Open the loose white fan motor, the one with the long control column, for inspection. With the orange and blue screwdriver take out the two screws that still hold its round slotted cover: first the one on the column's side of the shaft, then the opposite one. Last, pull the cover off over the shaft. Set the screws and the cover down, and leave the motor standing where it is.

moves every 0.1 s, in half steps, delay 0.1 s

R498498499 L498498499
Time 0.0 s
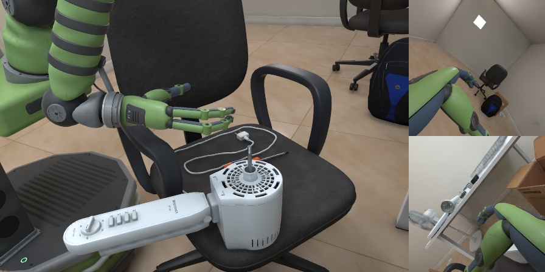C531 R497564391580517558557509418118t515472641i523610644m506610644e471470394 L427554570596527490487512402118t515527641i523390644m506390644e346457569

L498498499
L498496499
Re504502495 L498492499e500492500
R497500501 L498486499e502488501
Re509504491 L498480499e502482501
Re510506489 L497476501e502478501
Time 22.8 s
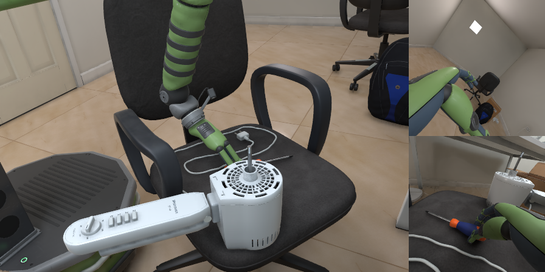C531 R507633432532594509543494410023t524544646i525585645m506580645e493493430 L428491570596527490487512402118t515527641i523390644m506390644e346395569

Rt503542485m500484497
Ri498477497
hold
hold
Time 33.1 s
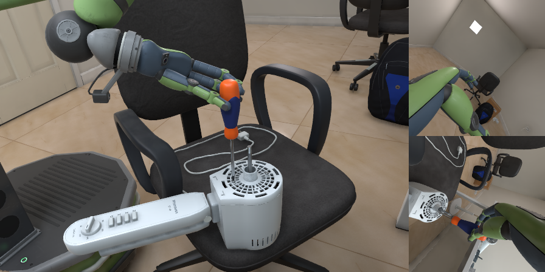C531 R505554370578535449548518586022t526546646i523587645m506580647e499465426 L428491570596527490487512402118t515527641i523390644m506390644e346395570

R501506494499468502500e485496448
R497498501500506500500e502502510
hold
hold
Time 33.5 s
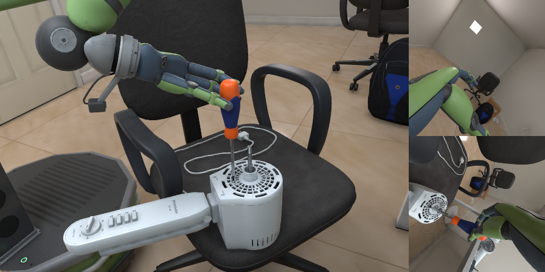C531 R506554370584535460536518592022t526547645i523588645m506580647e497464419 L427491570596527490487512402118t515527641i523390644m506390644e346395569

hold
hold
R498496499e498496495
R497492501500502500500e497482488
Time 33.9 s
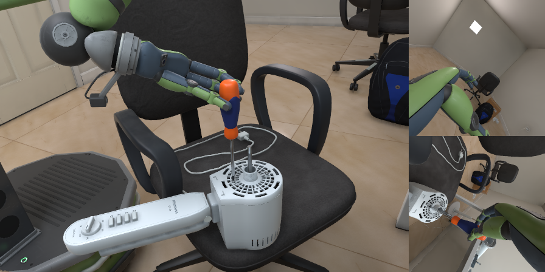C531 R505554370581535453543518588022t526547645i523588645m506580647e498464423 L428491570596527490487512402118t515527641i523390644m506390644e346395570

R499490502500512500500e498454481
R497488505500528500500e495432478
R497490510500546500500e494414479
R495494515500560500500
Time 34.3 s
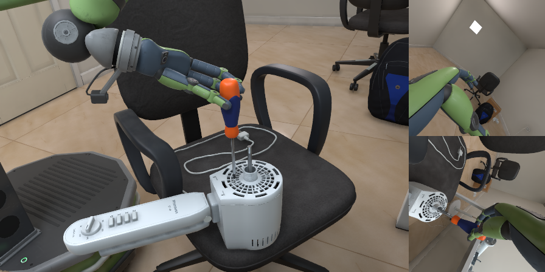C531 R505553370578535449548518586022t527547645i524588645m506580647e498459421 L428491570596527490487512402118t515527641i523390644m506390644e346395569

R496498518502564501500
R497500516502558501500
R496500509
R496502505502514501500
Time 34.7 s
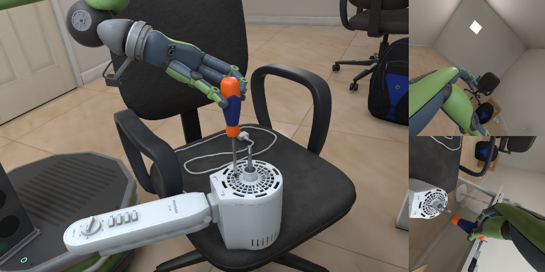C531 R504552371561535429570518569022t527547645i523588645m506580647e498447421 L428491570596527490487512402118t515527641i523390644m506390644e346395570

R496502500500500500500
hold
hold
R496498498500498500500
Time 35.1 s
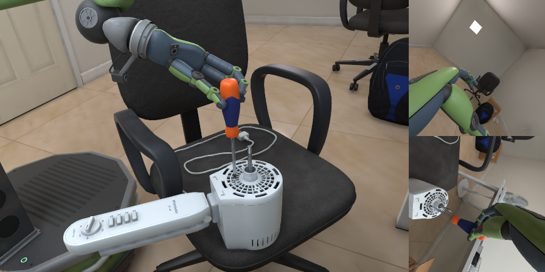C531 R503553371553536423577518562022t527547645i523588645m506580647e498446422 L428491570596527490487512402118t515527641i523390644m506390644e346395570

hold
hold
R498498499
hold
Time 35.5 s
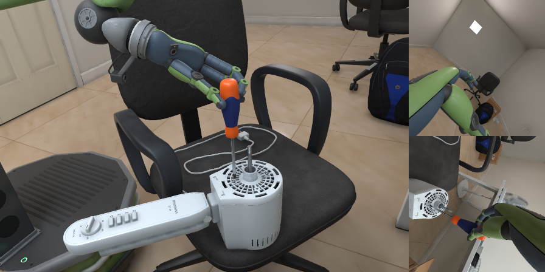C531 R503553371554536424576518562022t527547645i523588645m506580647e498446422 L428491570596527490487512402118t515527641i523390644m506390644e346395570

R499498497499498502500
R499498497496496503500
R499498497496494503500
R498500499499494502500
R498502499
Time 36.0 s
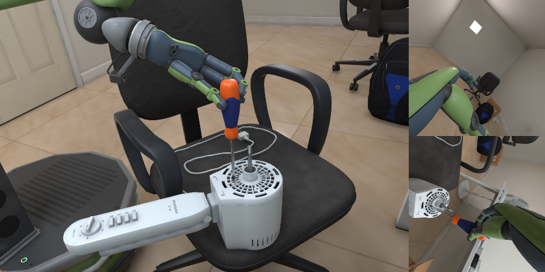C531 R503553371555535424575520563022t527547645i523588645m506580647e498446422 L428491570596527490487512402118t515527641i523390644m506390644e346395570

R498504499
R499504497
R498504499
R498504499
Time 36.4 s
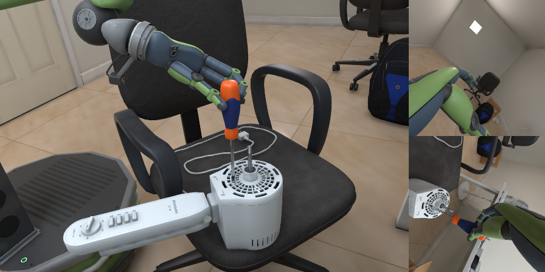C531 R504554371556536425574520565022t527547645i523588645m506580647e498447422 L427491570596527490487512402118t515527641i523390644m506390644e346395570

hold
hold
R495506496500496500500
R496508494498492499500
R495510491498486499500
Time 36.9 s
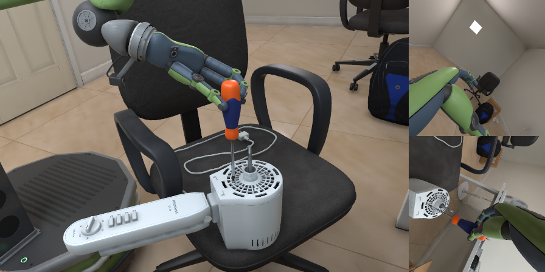C531 R504554370557535426573520565022t527547645i523588645m506580647e498448422 L428492570596527490487512402118t515527641i523390644m506390644e346395570

R495512491500480500500
R496514489499474502500
R498516490501470503500
R498518490498466504500
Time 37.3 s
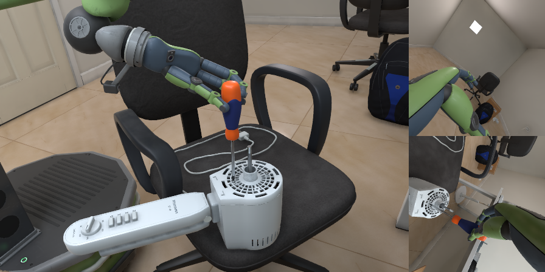C531 R504554369564534431568519571022t526547645i523587645m506580647e498451420 L427492570596527490487512402118t515527641i523390644m506390644e346395570

R500518491498462504500e494544481
R501518489498456504500e487534463
R501516489500448504500e478518440
R503516488498442504500e472506429
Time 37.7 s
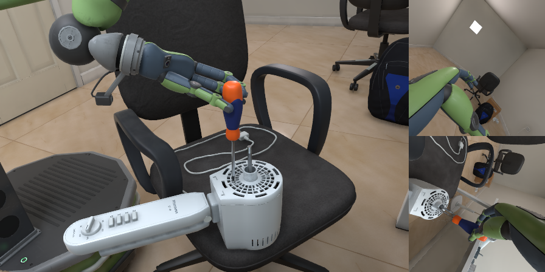C531 R506555368578534447550518585022t524547646i522587645m505580647e497457416 L427492570596527490487512402118t515527641i523390644m506390644e346395570

R503516488497440505500e468498424
R505516489497438505500e465496425
R506514492497438505500e462494428
R506514492496436505500e461494430
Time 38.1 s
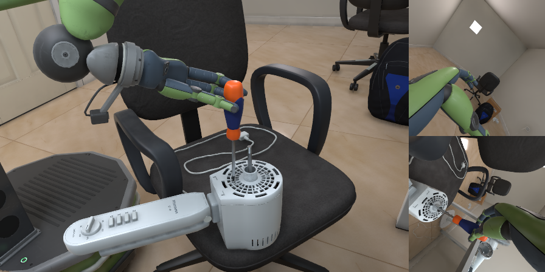C531 R508555368590534473521518596022t524547645i521587645m505580647e492456405 L427492570596527490487512402118t515527641i523390644m506390644e346395569

R508514493496436503500e461494434
R508514493495436502500e461496439
R510514494495436502500e463502444
R509514495495436502500e463502448
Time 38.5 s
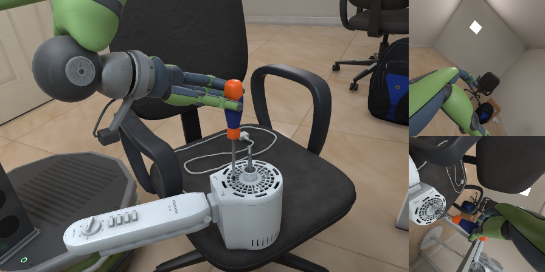C531 R510555369594534504489518598022t525547645i522587645m505580647e486454394 L427491570596527490487512402118t515527641i523390644m506390644e346395569

R509514495495440502500e466508455
R505514498495456502500e476506471
R501514498
R497514501495488502500
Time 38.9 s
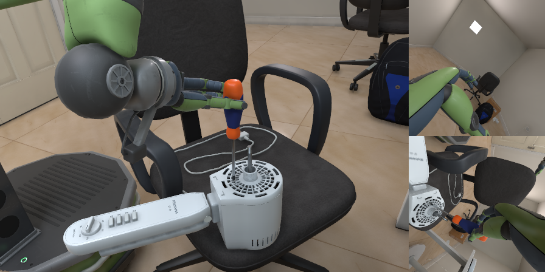C531 R512555370589534531462518591022t525547645i521587645m505580647e480453386 L427491570596527490487512402118t515527641i523390644m506390644e346395570

hold
hold
hold
R495510502496500500500
R492506503496504500500
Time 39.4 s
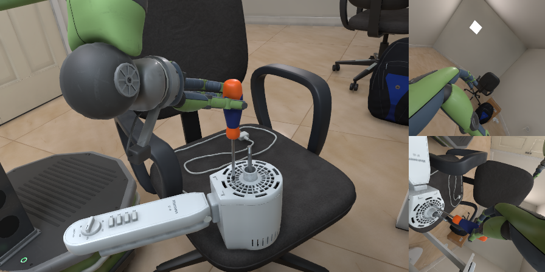C531 R512555370588534533460518590022t525547645i521587645m505580647e480453385 L427491570596527490487512402118t515527641i523390644m506390644e346395569

R488500505496510500500
R487496505496514500500
R488488505
R491482505
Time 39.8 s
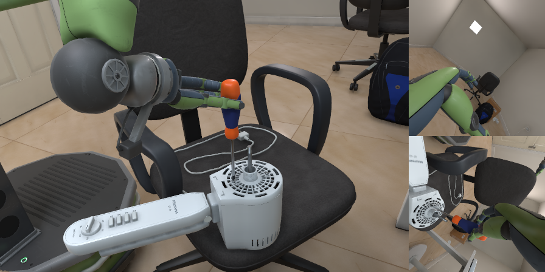C531 R511554370590535527465519592021t526547645i522588645m506580647e480451386 L428491570596527490487512402118t515527641i523390644m506390644e346395569

hold
R497486501500500500500
hold
hold
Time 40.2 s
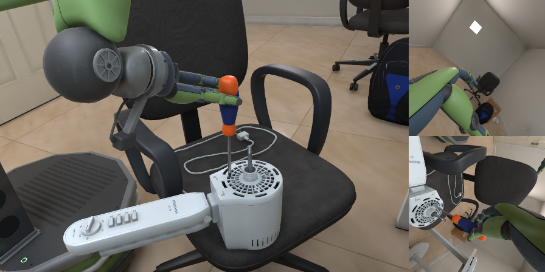C531 R510552370590535525466520592021t528547645i523588645m506580647e480448386 L428491570596527490487512402118t515527641i523390644m506390644e346395569

hold
R491498505500528500500
R485498508500560500500
R480496515500592500500
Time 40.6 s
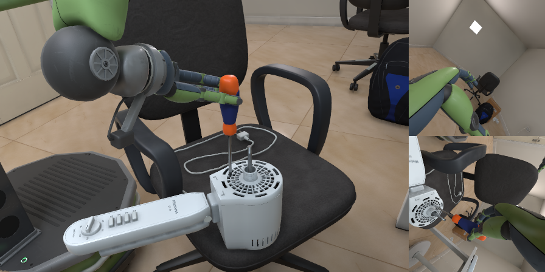C531 R510552370592535520472520594021t528547645i523588645m506580647e480447386 L428491569596527490487512402118t515527641i523390644m506390644e346395569

R478496518500610500500
R479498521500614500500
R478500523502614501500e499458511
R482498523502610501500e504468515
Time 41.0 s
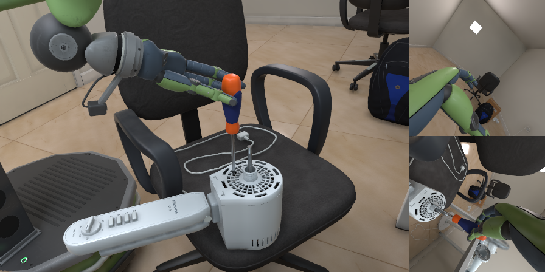C531 R507552370588534466529520594021t528547645i523588645m506580647e480438388 L427491570596527490487512402118t515527641i523390644m506390644e346395569

R486498524502606501500e510478520
R489498523499602502500e520486532
R493498523499598502500e525492539
R498498523499598502500e528494543
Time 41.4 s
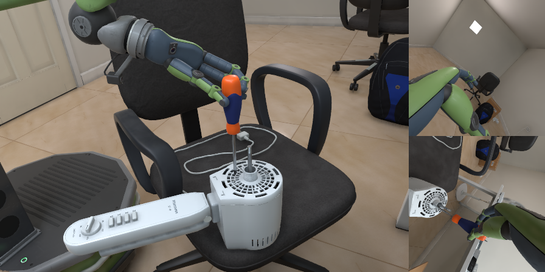C531 R505552371560535428571519568021t528547645i523588645m506580647e481434391 L428491570596527490487512402118t515527641i523390644m506390644e346395569

R500498522500598500500e528498543
R505500522500598500500e526504542
R506504521500594500500e525508539
R506508516501570498500e521512530
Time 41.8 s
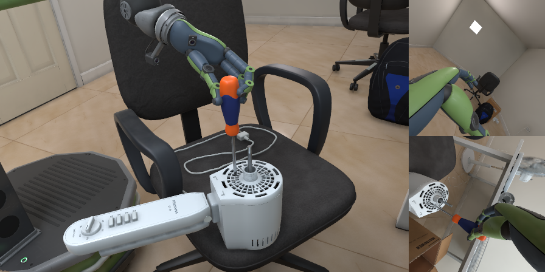C531 R502552373508535407597520516021t528547645i523588645m506580647e485433397 L428491570596527490487512402118t515527641i523390644m506390644e346395570

R504508511501542498500e514514518
R501510503e506514505
R498510499e503514499
hold
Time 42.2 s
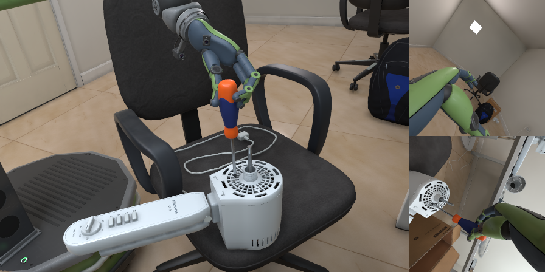C531 R501554375485535407598520492021t528547645i523588645m506580647e488435401 L428491570596527490487512402118t515527641i523390644m506390644e346395570

hold
hold
hold
R498494499
R498490499
